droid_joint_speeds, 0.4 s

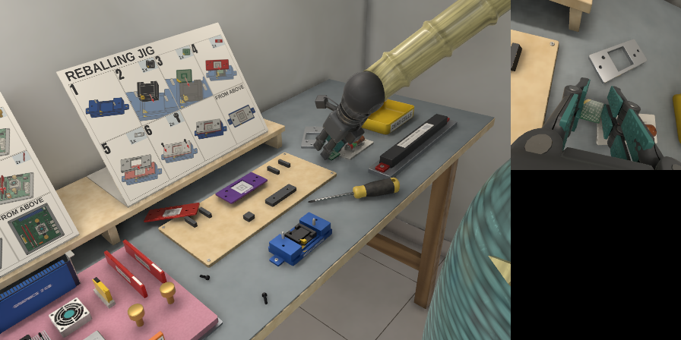R joints 143 46 25 128 62 51 85, 707 -310 33, 57 -14 -81, -5 -99 13, 30. Torso joints 464. Camera 32 380 570, 70 -48 -53, -60 -79 -9

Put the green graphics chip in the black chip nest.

[0.19, 0.06, -0.02, 0.07, 0.17, -0.17, -0.40, 0.79, 0.001]
